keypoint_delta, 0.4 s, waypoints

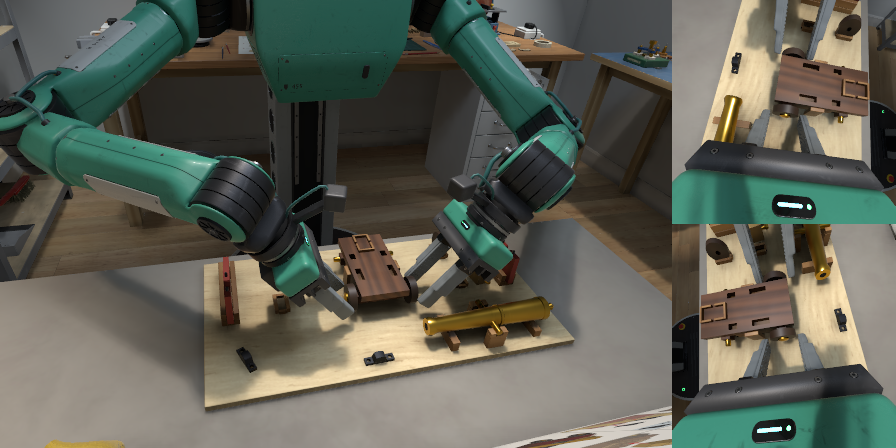R 23 425 446, 58 80 14, 24 0 -97, 42. L 140 426 474, -60 79 -15, -24 0 97, 41. Base. Camera 462, 3 57 82, 100 -5 0

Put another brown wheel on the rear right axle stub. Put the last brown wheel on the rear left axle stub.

R448461521 L536461543501502500501502500 B500500500
